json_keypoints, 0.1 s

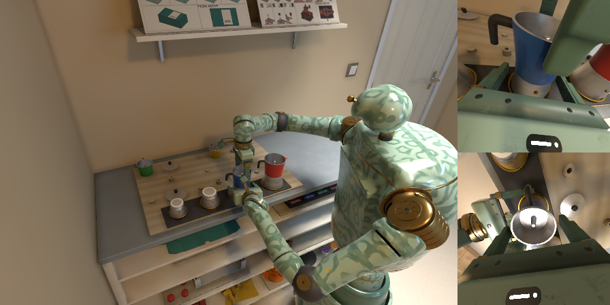R 521 -144 998, 0 0 -100, 37 -93 0, 98. L 521 -139 918, 28 -91 -32, -96 -29 1, 97. Base. Camera 500 725 1637, 7 -84 -53, -100 -9 0
{"right": {"points": [521.5, -144.2, 1117.9, 499.8, -88.9, 998.1, 543.1, -198.4, 997.6]}, "left": {"points": [487.5, -30.3, 956.2, 464.6, -156.5, 919.0, 576.6, -122.0, 917.6]}, "base": [0.0, 0.0, 0.000]}

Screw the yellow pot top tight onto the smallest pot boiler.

{"right": {"points": [521.3, -143.8, 1119.3, 499.7, -88.6, 999.5, 542.5, -198.2, 999.1]}, "left": {"points": [486.9, -28.4, 956.6, 464.8, -154.7, 919.3, 576.6, -119.5, 918.1]}}
